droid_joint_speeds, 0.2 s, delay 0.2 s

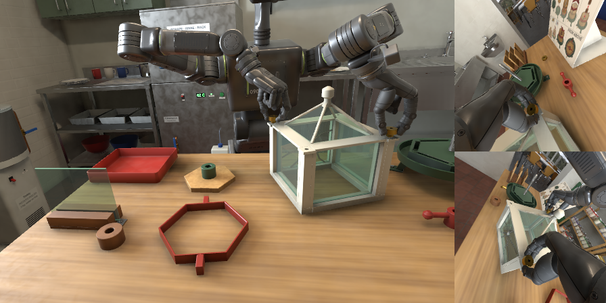R joints 128 40 -104 119 -83 49 -158, 439 -38 187, 1 0 -100, 53 85 1, 19, tips 15 29 124, 24 63 126, 7 64 125, -10 43 56, -22 41 51. L joints 122 13 -114 61 90 -110 130, 613 193 186, 0 0 -100, 2 -100 0, 19, tips 17 -29 124, 24 -63 126, 5 -63 125, -10 -43 56, -22 -42 51. Torso joints 176. Base. Camera 1163 -196 399, -92 3 -39, 6 100 -7

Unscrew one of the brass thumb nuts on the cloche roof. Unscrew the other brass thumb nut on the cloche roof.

[0.29, -0.20, -0.19, 0.24, -0.71, 0.29, 1.74, 0.75, 0.000, -0.011, 0.001, 0.001, 0.006, -0.001, 0.000, 0.009, 0.000, 0.000, 0.000, 0.000, 0.000, 0.000, 0.000, 0.28, 0.38, -0.15, 0.84, -0.26, 0.70, -0.78, 0.75, 0.000, 0.012, -0.001, -0.003, -0.008, 0.001, -0.001, -0.009, 0.001, 0.000, 0.000, 0.000, 0.000, 0.000, 0.000, -0.002, 0.000, 0.000, 0.00]
